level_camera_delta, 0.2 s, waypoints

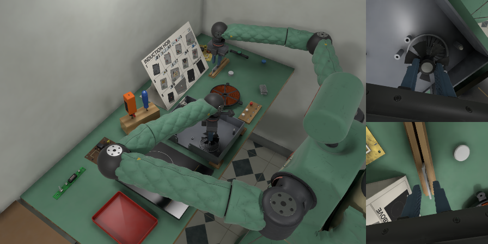R 196 1211 1527, 0 100 0, 83 0 -55, 23. L 133 1208 987, 0 100 -1, -6 -1 -100, 29. Base. Camera 1289, 0 75 66, 100 0 0

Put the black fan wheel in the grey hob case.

R500500500 L500512500500500500490 B500500500
